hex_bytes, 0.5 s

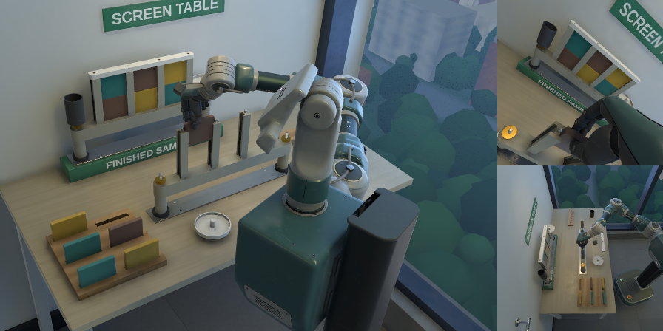R -95 789 1284, -1 100 2, -54 -2 84, 7, tips 15 34 124, 23 56 126, 7 57 125, -10 43 56, -22 42 51. Base. Camera 1073, 4 58 81, 100 -7 0

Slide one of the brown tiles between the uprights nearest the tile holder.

8007E5B76800800800FFF800800800800800800800800800800800800800800800800800800
